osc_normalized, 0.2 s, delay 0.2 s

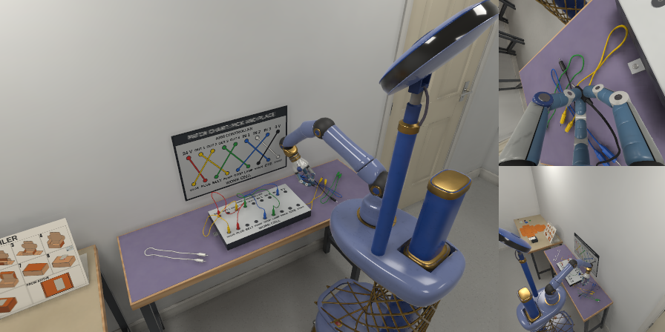R 481 -29 81, -59 -19 -79, 73 31 -62, 8, tips 0 -9 144, 12 4 145, -13 5 145. Base. Camera -480 987 1157, 69 -45 -57, -58 -81 -6

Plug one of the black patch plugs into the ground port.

[-0.011, -0.086, 0.044, 0.237, -0.331, 0.074, 1.00, 0.000, 0.000, 0.000, 0.000, 0.000, 0.000, 0.000, 0.000, 0.000, 0.000, 0.000, 0.000]
